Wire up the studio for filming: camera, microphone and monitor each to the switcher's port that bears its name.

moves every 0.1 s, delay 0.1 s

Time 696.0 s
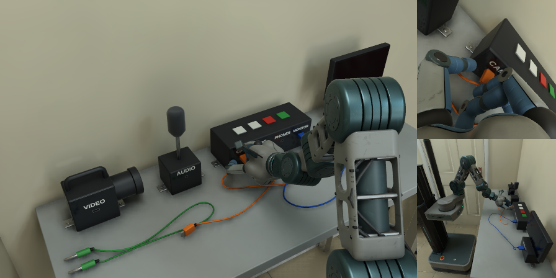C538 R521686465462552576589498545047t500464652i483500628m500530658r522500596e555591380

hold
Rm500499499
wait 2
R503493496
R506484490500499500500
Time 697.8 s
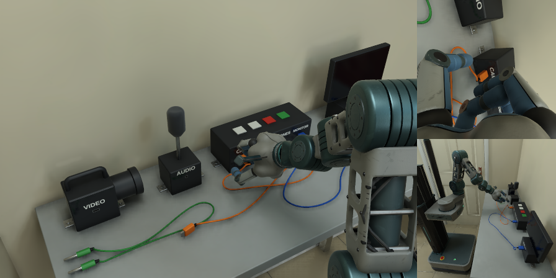C538 R519673452456559568553457573052t500455657i485500629m500526657r522500596e557582362

R495499493506486488500
R495499492506486488500
R495499492506485488500
R495499492506485488500
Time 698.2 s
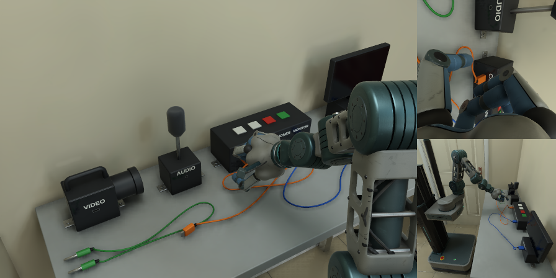C538 R517673449454562564529442576052t500455657i485500629m500526657r522500596e557581360

R495499493506485488500
R494499493506485488500
R494500493506485489500
R495500493506485489500
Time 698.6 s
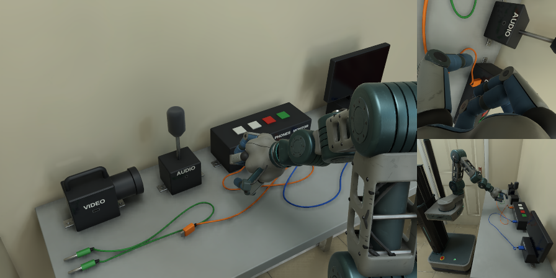C538 R515673446451564559501433574052t500455657i485500629m500526657r522500596e557581358

R495500493507485489500
R494500492507485489500
R494500492507484490500
R495500493507484490500
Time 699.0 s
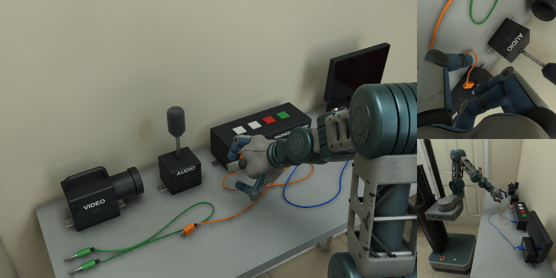C538 R512673442449567555474428564052t500455657i485500629m500526657r522500596e557581357

R495500493507484490500
R494500492507484490500
R494501493507484491500
R494501493507484491500
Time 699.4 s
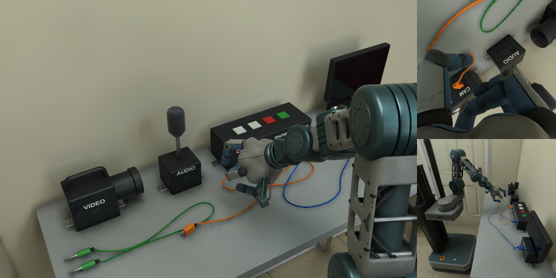C538 R510673439447569549450428547052t500455657i485500629m500526657r522500596e557580357

R494501493507484491500e499502498
R494501492508484491500e499502497
R495501492508484492500e499502499
R495501493508484492500e499500500
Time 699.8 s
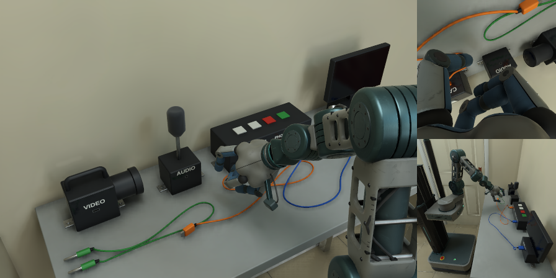C538 R507674436445571544432431525052t500455657i485500629m500526657r522500596e556581356

R494501493508483492500e499500500
R494501493507483492500e499501501
R494501493507484493500e499501500
R495501493508484493500e499501500
